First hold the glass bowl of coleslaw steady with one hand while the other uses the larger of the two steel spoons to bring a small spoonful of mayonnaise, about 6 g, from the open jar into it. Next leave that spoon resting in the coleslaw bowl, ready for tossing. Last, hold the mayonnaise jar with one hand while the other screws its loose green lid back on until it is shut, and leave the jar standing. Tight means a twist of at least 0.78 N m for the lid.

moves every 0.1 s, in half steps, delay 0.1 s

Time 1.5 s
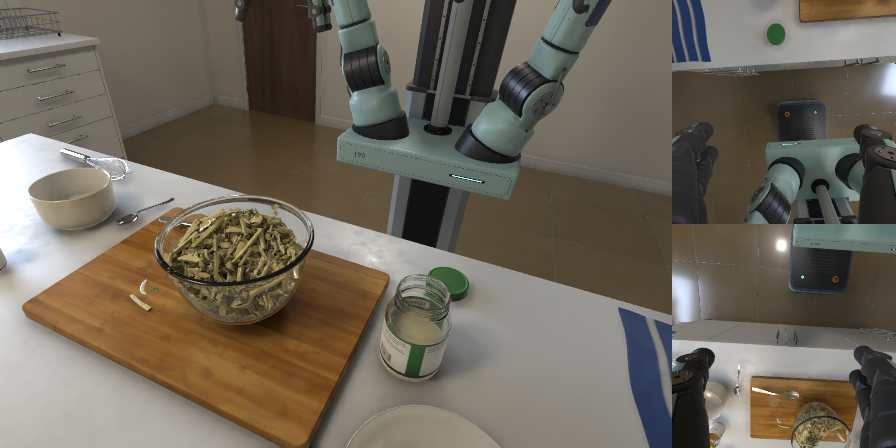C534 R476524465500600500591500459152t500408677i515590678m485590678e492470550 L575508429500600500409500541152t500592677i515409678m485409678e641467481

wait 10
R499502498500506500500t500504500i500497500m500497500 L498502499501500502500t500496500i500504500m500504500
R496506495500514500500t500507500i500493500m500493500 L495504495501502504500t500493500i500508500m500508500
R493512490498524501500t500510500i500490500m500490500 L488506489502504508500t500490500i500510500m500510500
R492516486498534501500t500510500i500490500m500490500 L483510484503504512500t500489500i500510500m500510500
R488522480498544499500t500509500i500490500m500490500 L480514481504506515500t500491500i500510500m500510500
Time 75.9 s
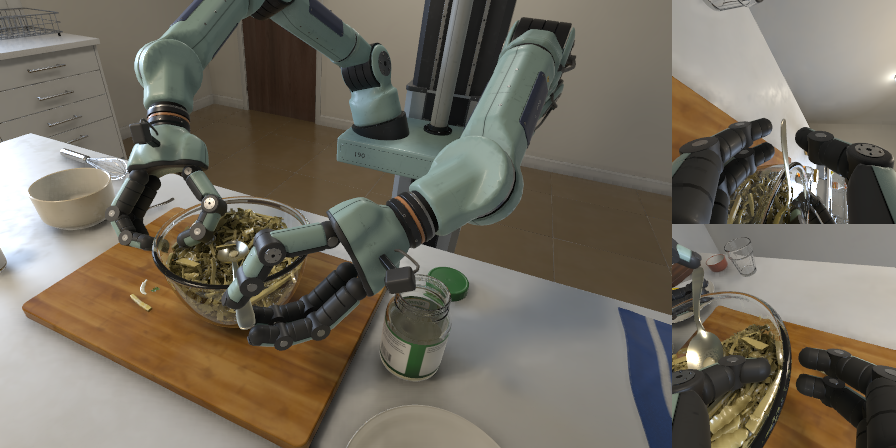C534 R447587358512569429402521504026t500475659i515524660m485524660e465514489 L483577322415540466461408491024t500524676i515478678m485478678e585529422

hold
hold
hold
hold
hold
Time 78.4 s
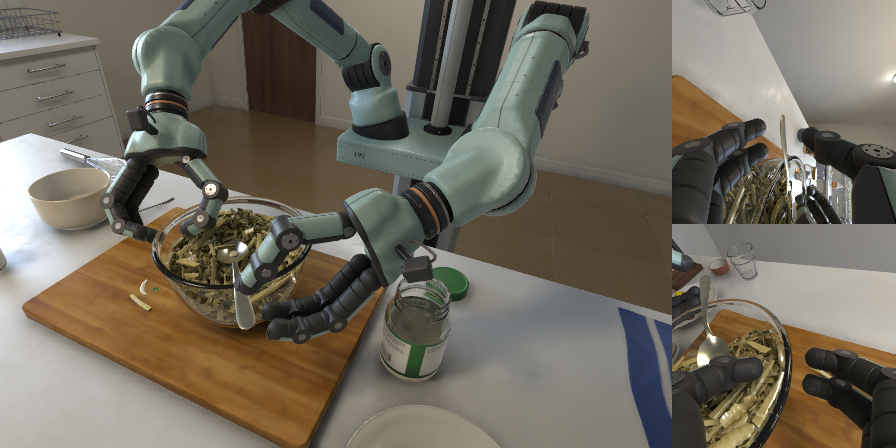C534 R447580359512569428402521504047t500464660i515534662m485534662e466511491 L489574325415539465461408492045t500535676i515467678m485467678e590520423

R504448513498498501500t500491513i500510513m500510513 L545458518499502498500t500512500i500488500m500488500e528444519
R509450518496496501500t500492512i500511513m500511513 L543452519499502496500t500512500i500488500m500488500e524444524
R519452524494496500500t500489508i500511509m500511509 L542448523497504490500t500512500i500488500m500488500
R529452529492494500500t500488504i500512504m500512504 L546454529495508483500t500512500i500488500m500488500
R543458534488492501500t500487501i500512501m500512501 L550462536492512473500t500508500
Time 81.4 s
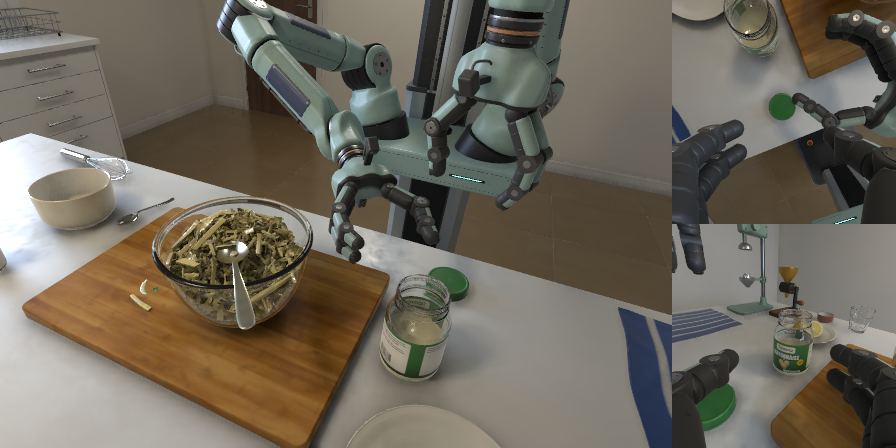C534 R528590369529521407405500470103t500436677i515562678m485562678e453533490 L553562374500600500428500569089t500557676i515445678m485444678e592486454

R501518454
R499516454500498500500
R499514454
R498514455500498500500
R497512461
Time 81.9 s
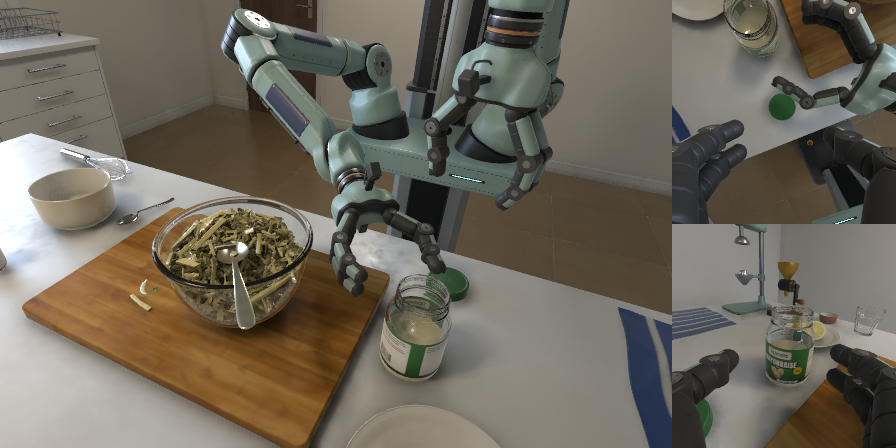C534 R528594357531521407405499468103t500436677i515562678m485562678e456540483 L553562374500600500428500569089t500557676i515445678m485444678e592486454

R498510470
R500506479500498500500
R500504485
R498502492
hold
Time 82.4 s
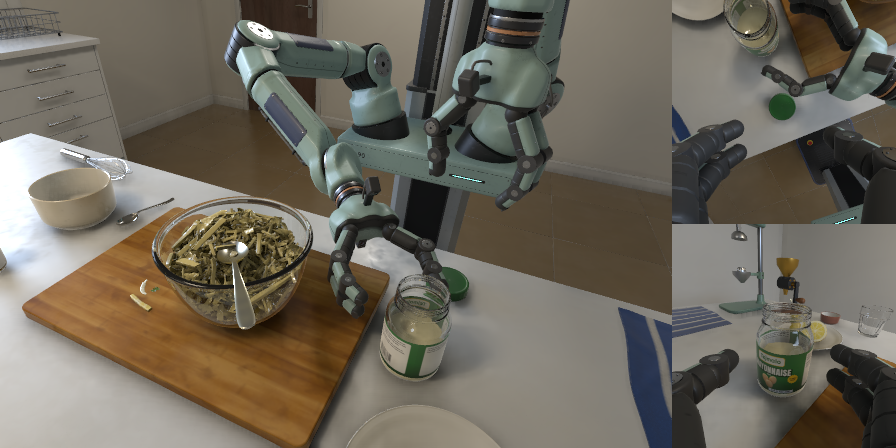C534 R527596351532521408406499467103t500436677i515562678m485562678e457544480 L553562374500600500428500569089t500557676i515445678m485444678e592486454

hold
hold
hold
hold
hold
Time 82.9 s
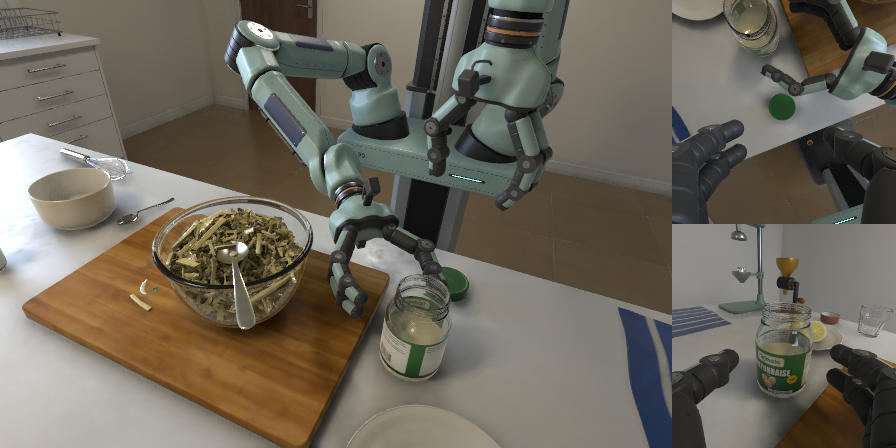C534 R527596351532521408406499467103t500436677i515562678m485562678e457544480 L553562374500600500428500569089t500557676i515445678m485444678e592486454

hold
hold
R501502496 L500510500
R504504491 L500524500
R507510481 L502546499
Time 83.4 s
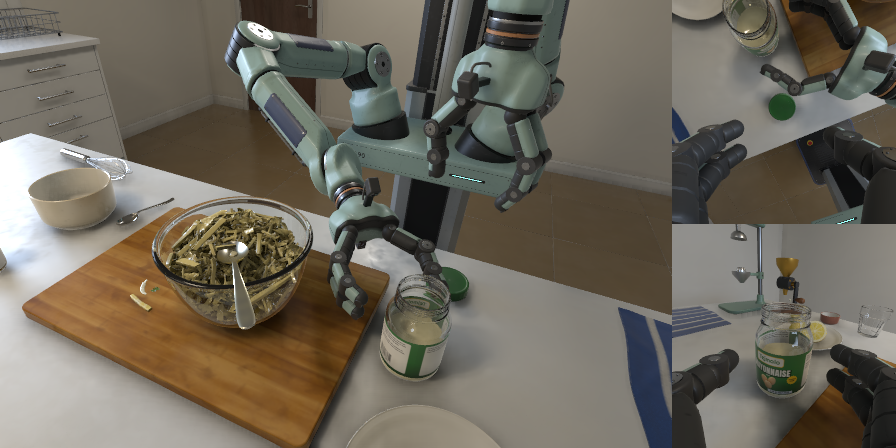C534 R528596350532521408406499467103t500436677i515562678m485562678e458545480 L553565374500600500428500570089t500557676i515445678m485444678e592486454

R509514473501502498500 L502562499
R512516470 L500574500
R512514470 L500580500e482514495
R508512471 L501582502
R509510474 L500582500
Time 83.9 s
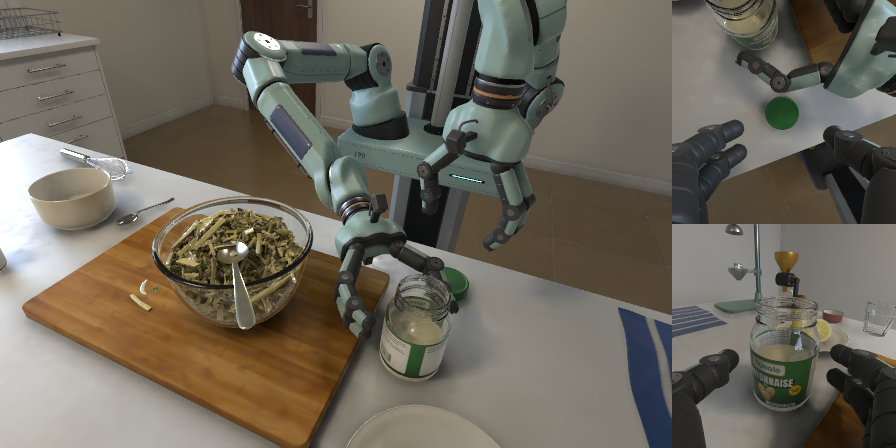C534 R530600343531521407405501468103t500436677i515562678m485562678e463549474 L553584374500600501428500570089t500557676i515445678m485444678e588489452

R508508477 L500578500
R509508479 L502576499
R506506484 L500564500
R504502491 L498552501
R501502496 L500540500
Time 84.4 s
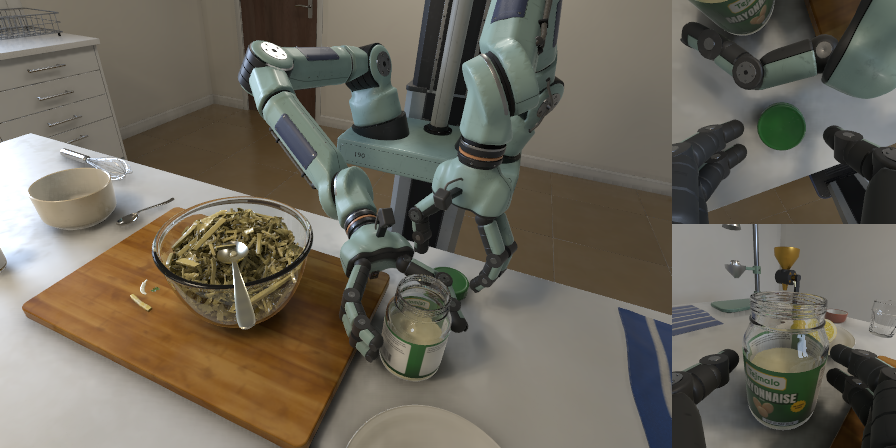C534 R532602338531521407405501468103t500436677i515562678m485562678e466552471 L553602374500600501428500570089t500557676i515445678m485444678e585494448

L500532500
L501526502
L501522502
L500516500
L500512500
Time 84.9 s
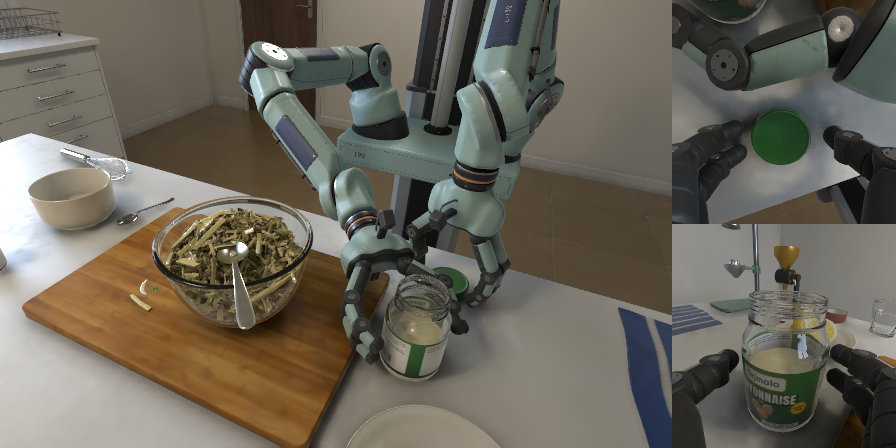C534 R532602338531521407405501468103t500436677i515562678m485562678e466552471 L553609374500600500428500569089t500557676i515445678m485444678e583497446

hold
hold
hold
hold
hold
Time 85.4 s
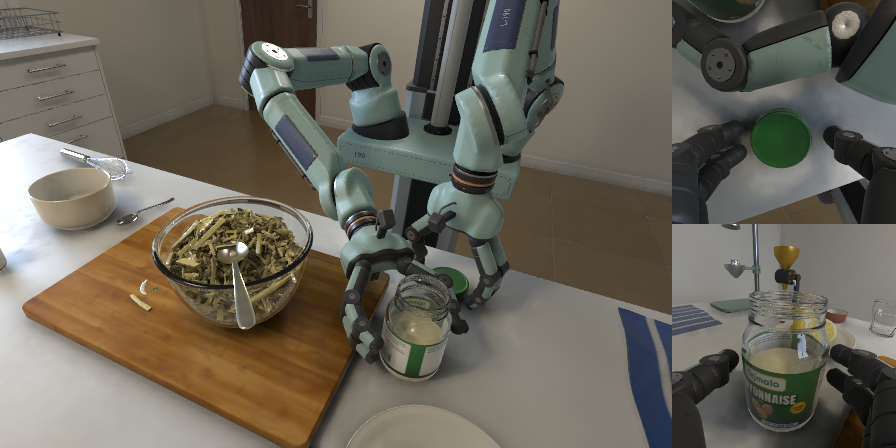C534 R532602338531521407405501468103t500436677i515562678m485562678e466552471 L553610374500600500428500569090t500557676i515445678m485444678e583497446

L500502500
hold
Li500499500
Rt500506500i500496500m500496500 Lt500496500i500504500m500504500
Rt500507500i500494500m500495500 Lt500495500i500505500m500505500
